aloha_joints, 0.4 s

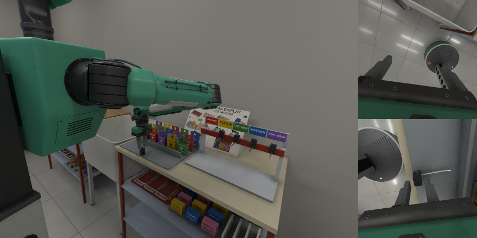R joints 83 33 -109 120 -107 73 14, 430 -98 68, 0 0 -100, 98 -22 0, 30. L joints 110 90 -86 117 102 -112 29, 401 503 375, 0 0 -100, 0 -100 0, 110. Torso joints 737. Base. Camera -276 -592 481, 89 35 -28, 38 -92 6
[1.928, 1.572, -1.502, 2.039, 1.775, -1.946, 0.506, 1.00, 1.453, 0.577, -1.911, 2.100, -1.873, 1.276, 0.236, 0.27, 0.737, 0.000, 0.000, 0.000]

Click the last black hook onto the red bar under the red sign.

[1.928, 1.572, -1.502, 2.039, 1.775, -1.946, 0.506, 1.00, 1.414, 0.568, -1.929, 2.070, -1.918, 1.252, 0.234, 0.27, 0.737, 0.000, 0.000, 0.000]
